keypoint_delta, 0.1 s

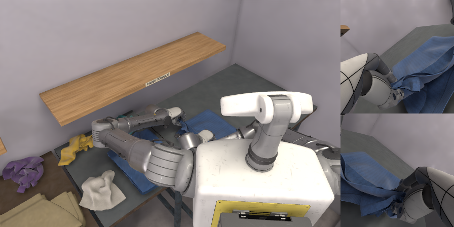R 188 1049 914, 22 95 22, 68 -31 67, 0, tips 18 48 131, 26 65 135, 7 65 136, -11 61 132. L 60 1051 1069, 25 95 18, -76 31 -57, 0, tips 18 -47 132, 18 -64 136, 6 -62 135, -11 -57 131. Base. Camera 1139, 0 67 74, 100 0 0

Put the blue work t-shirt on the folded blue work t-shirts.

R500500500503498502497501496t503526486i496479491m499488495r500498499 L502507500499501497499501498t503471485i503523490m500510495r500500500
